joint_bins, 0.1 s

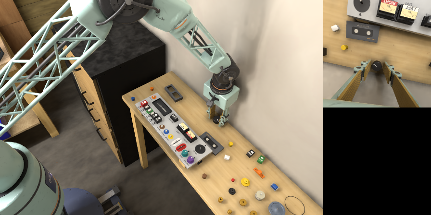R joints 13 51 91 5 32 -24, 905 -192 28, 12 2 -99, -12 99 0, 49. Torso joints 164. Base. Camera 331 -625 947, 33 54 -78, 84 -55 -2

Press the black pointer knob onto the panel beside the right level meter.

128 128 128 128 128 128 41 128 128 128 128
